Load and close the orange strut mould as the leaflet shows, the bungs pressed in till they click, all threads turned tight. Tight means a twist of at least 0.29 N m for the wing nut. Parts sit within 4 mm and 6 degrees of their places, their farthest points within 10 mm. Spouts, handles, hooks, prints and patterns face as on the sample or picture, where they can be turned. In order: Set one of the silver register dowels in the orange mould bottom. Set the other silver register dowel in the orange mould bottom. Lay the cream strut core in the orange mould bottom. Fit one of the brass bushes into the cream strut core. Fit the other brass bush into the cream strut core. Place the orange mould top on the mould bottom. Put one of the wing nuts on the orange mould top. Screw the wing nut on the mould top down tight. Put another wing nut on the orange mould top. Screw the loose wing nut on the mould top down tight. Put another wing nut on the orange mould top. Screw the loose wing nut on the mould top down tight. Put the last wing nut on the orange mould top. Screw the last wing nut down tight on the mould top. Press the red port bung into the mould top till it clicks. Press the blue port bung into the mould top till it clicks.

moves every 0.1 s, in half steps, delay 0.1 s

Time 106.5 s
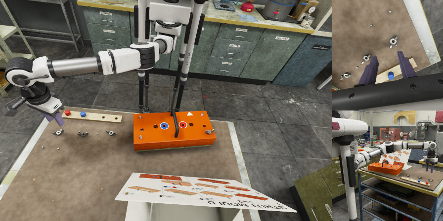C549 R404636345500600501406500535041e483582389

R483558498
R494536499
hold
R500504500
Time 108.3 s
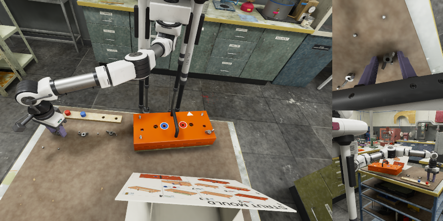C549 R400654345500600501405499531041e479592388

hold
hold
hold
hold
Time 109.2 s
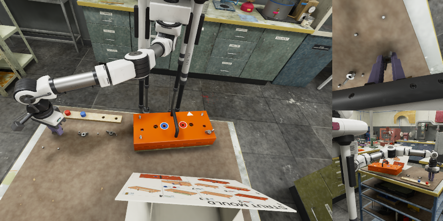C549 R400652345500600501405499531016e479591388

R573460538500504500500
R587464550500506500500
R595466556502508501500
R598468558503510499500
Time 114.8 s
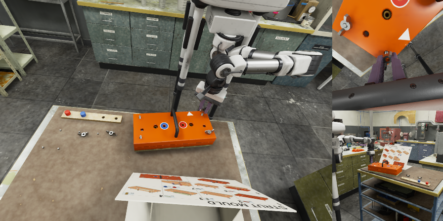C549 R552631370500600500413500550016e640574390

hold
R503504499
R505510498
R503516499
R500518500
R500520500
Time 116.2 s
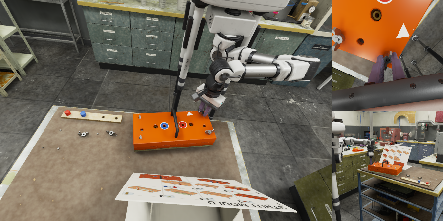C549 R553635369500600499436500577016e641579389

R499508502500612500500
R499508502501612498500
R499508502501612498500
R499508502500612500500
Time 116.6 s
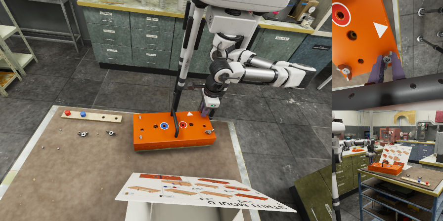C549 R553635369500600500506500600016e641587386

R499508502500612500500e497512496
R499508502500610500500e498504499
R499508502500610500500
R499508502500604500534e500502500
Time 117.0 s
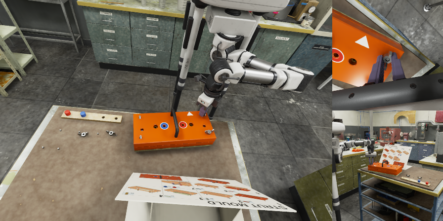C549 R553635369500600499573501569016e640590385

R499508502500570500500e498486504
R499508502500532500500e500486504
hold
hold
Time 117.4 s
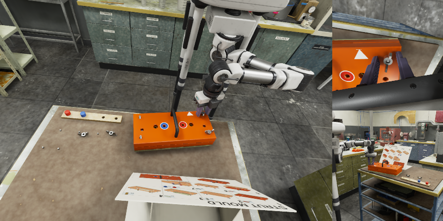C549 R552636370500600500594500534043e640590385

R500498500
R501496503500498500500
R509486522500496500500
R517478542500492500500
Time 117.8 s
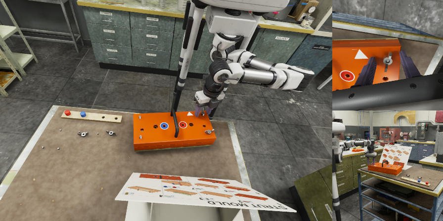C549 R553636370500600500594500534050e640589385

R519482547500490500500
R520492537500488500500
R526500520502488501500
R535502506502488501500
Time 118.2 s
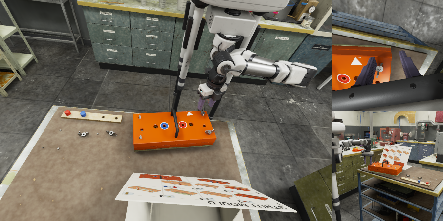C549 R557633378500600499591501541050e644587389

R534500495501490498500
R529500486501490498500
R522500469501490498500
R514502453500488500500
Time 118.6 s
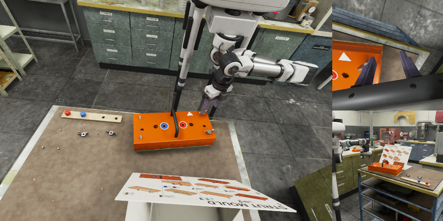C549 R563633377500600500588500547050e649588394

R502502452500488500500
R488500461500488500500
R474500480498490499500
R463500493498490499500
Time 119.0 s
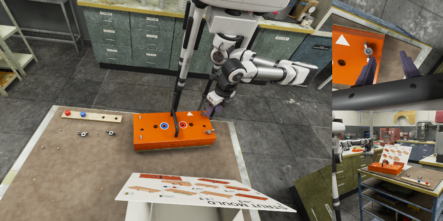C549 R563633369500600501584500554049e649588393

R461500503498488499500
R464500513499488502500
R470500534499490502500
R475500550500490500500
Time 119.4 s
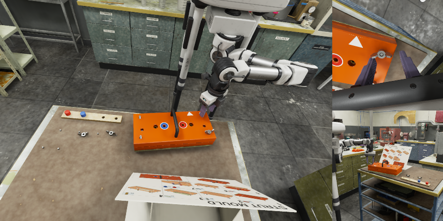C549 R556633370500600500580500561049e643586388

R488500552500490500500
R502500541502490501500
R520500528502490501500
R531500518500490500500
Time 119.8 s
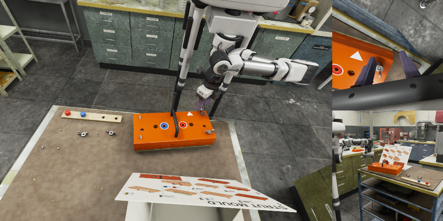C549 R554633379500600500575500566050e642583389

R535500506500488500500
R533500496500488500500
R530502475500490500500
R528502458500490500500
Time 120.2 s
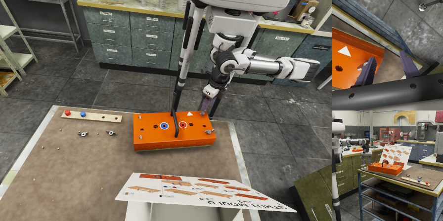C549 R560633380499600499570501571050e648584394

R516502454501488498500
R502500461500488500500
R479500474500490500500
R467500481500488500500
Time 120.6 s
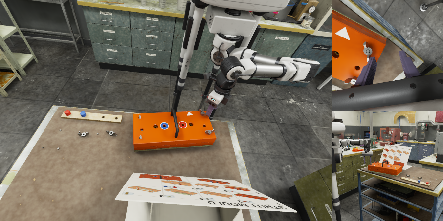C549 R562633372499600500564500576049e649585395

R462500492498488499500
R463500502498490499500
R462500523500490500500
R463500539500490500500
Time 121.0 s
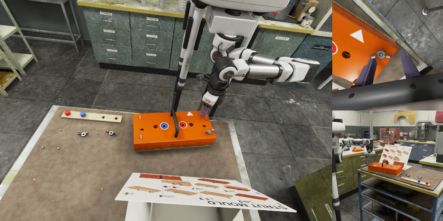C549 R556633371500600500559500581049e643582390

R472500547499490502500
R488500541499490502500
R511500532502488501500
R525500526502490501500
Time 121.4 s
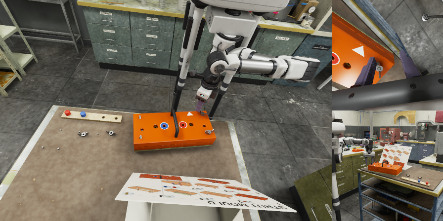C549 R551633379500600499552501585050e640579388

R531500518500490500500
R532500507500490500500
R536502487500488500500
R538502468502488501500
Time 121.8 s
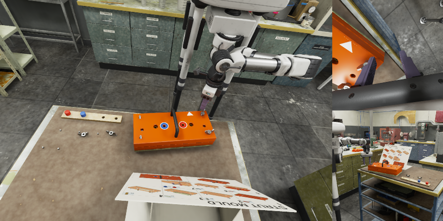C549 R557633381499600499546501589050e645580393

R529502459501488498500
R512500462501490498500
R488500470501490498500
R473500473500488500500
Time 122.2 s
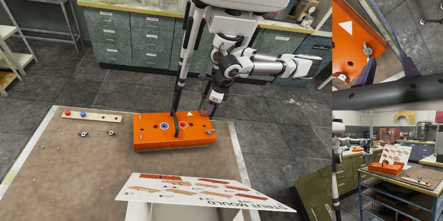C549 R561634374500600500539500592049e649581396

R465500480498488499500
R464500491497490501500
R457500514497490501500
R453502528499490502500
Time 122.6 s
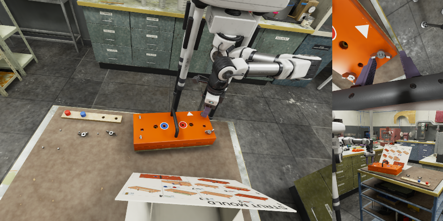C549 R555634371500600500532500595049e643579391

R476508504500494500500
R508516470
R520514465
R511506483
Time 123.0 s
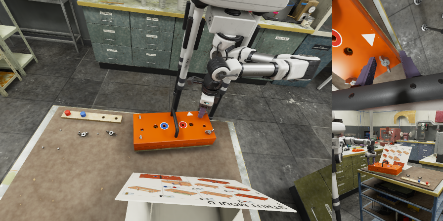C549 R552636370500600500528500596050e639578388

hold
hold
hold
R502500501500500500460
R500500500500500500460
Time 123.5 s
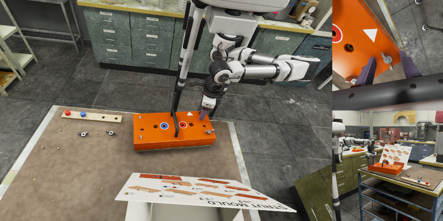C549 R553636369500600500528500596050e640579389

R500500500500500500460
R500500500500500500460
R500500500500500500471
hold
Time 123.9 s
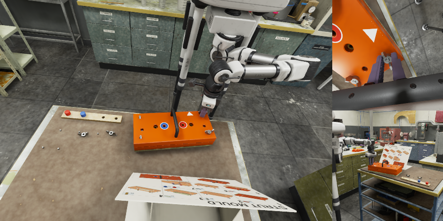C549 R553636369500600500528500596016e640579389

hold
hold
R500500500500520500500
R499500502500554500500
R499500502500584500500
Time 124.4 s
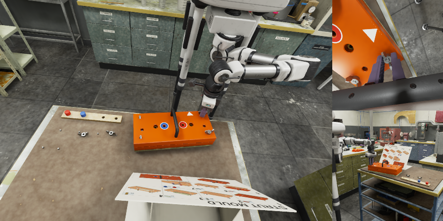C549 R553636369500600500532500595016e641579388

R499500502500596500500
R499500502500598500500
R499500502500596500500
R499500502500596500500
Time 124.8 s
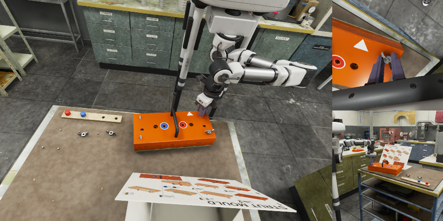C549 R553636369500600499580500559016e641586386

R499500502502598501500
R499500502502598501500e496518494
R499500502500596500500e499492502
R499500502500596500500
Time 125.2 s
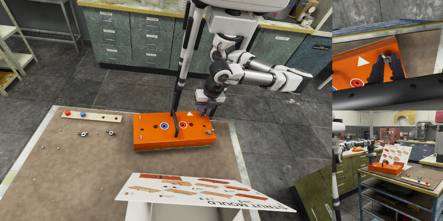C549 R553636369500600500600500497016e640592384

R498500499500598500500
R498500499500588500500e497508496
R498500499500568500500e500480504
R497500501500544500500
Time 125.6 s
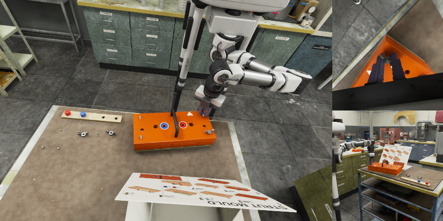C549 R553636369500600500579500439016e640593384

R497500501500524500500
hold
hold
R497500501499506502522
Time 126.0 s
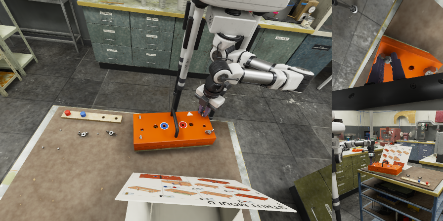C549 R553636369500600500567500426016e640590385

hold
hold
hold
R497500501500504500500
hold
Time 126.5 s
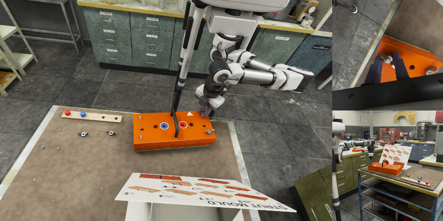C549 R552636370500600500566500425032e640590385

R503498499
R502484501
R500470500500498500500
R493454496500488500500
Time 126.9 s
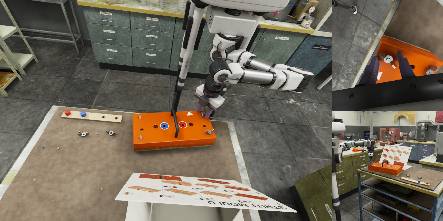C549 R553635369500600500565500424038e640590385

R484446492500472500500
R462444479500446500500
R438444467500424500500e440430481
R421448456500410500500e424426478
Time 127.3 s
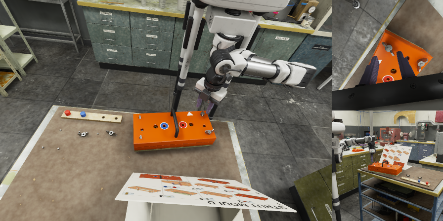C549 R549625368500600500578500438038e636582384

R414454453499406502500e415434478
R417462456499412502500e417470470
R426470461499424502500e425484472
R444480470500442500500e441488480
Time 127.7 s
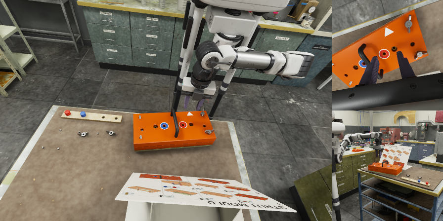C549 R533616359500600500600500495038e620570379

R460484478500458500500e459482493
R479492489499478502500
R493498496499492502500
R501500498
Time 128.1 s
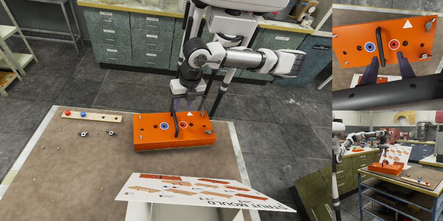C549 R524612354500600501596500526038e610568376

hold
hold
B500498500
B500493500
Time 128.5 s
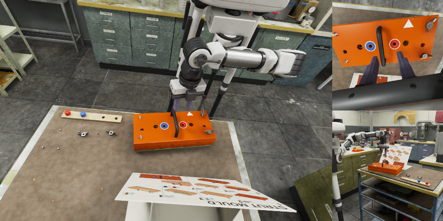C549 R524612354499600500596501527038e610568376

B500485500
B500476500
B500468500
B500463500
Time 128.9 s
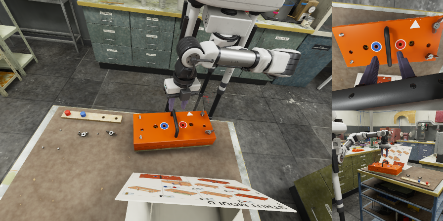C549 R518612354499600500596501527038e605568376

B500460500
B500459500
B500460500
B500463500
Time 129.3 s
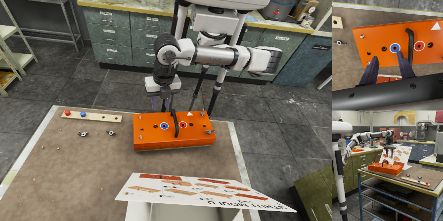C549 R501612355499600500596501527038e590568377

B500468500
B500475500
B500483500
B500492500
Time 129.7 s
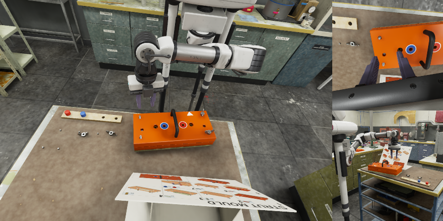C549 R489612355499600500596501527038e576568377

hold
hold
hold
hold
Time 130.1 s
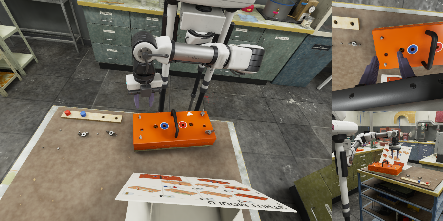C549 R488612355499600500596501527038e574568377

hold
hold
R486512497500494500500
R468526493500484500500e471522481
R449542490500468500500e454536471
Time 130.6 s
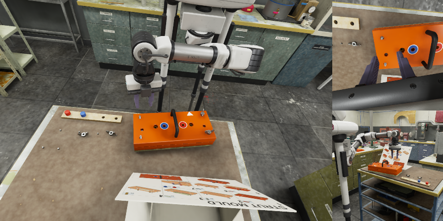C549 R488613355499600500596501528038e574568377

R437554487500452500500e444530472
R426564483500432500500e433516478
R419570484500414500500e424512482
R415576482500406500500
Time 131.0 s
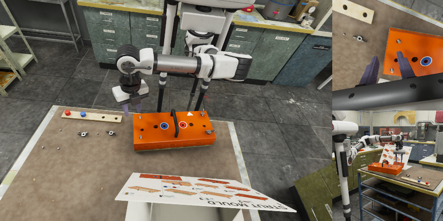C549 R476623352500600501583500556038e563573372

R418578481500408500500
R426576483499420502500
R437570487497436501500
R458556490497460501500
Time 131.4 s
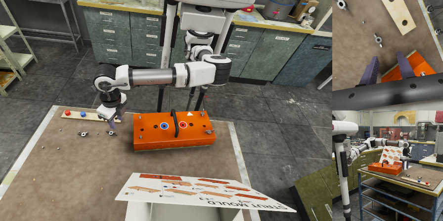C549 R459638349500600501535499594038e547577369

R476538495499480502500
R490520497
R496508498500498500500
hold
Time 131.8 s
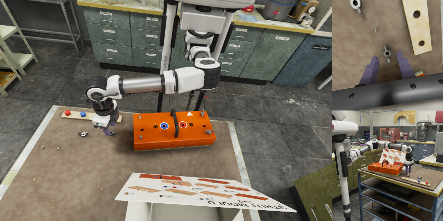C549 R453647348499600501516500599038e541581368

hold
R502498501
R502506501
R500520500
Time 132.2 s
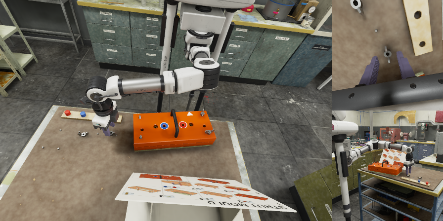C549 R453647348500600501516500599038e540581368

R500532500
R500536500
R500528500
hold
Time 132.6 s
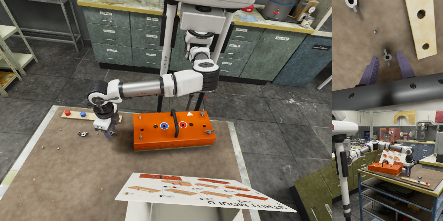C549 R453652348500600501516499599038e540584367

R500504500
hold
hold
hold
R500500500500500500462
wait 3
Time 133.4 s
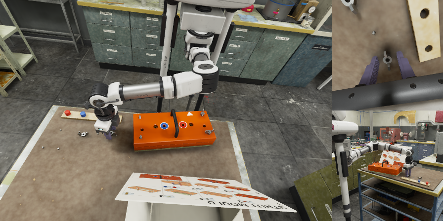C549 R453654348500600500516500599038e540585367

hold
hold
R500496500
R500482500
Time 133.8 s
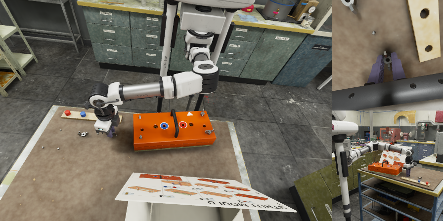C549 R453654348500600501516500599016e540585367

R505466498499498502500
R522446491499482502500
R545432482500464500500
R566428475503444499500e560468510
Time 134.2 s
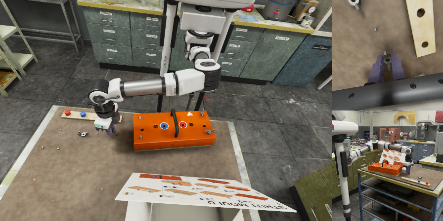C549 R455648347499600500512500599016e543582368

R582432469503430499500e572478509
R594440464500424500500e579490508
R597446463500426500500e578496510
R588462466501436498500e568496512
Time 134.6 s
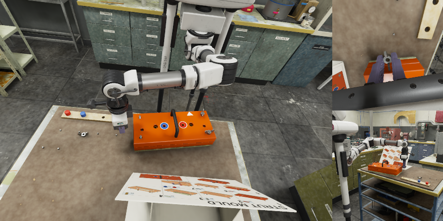C549 R470634341499600500468499595016e556576370

R575476470501452498500
R552498481501472498500
R530512488500486500500
R512516495
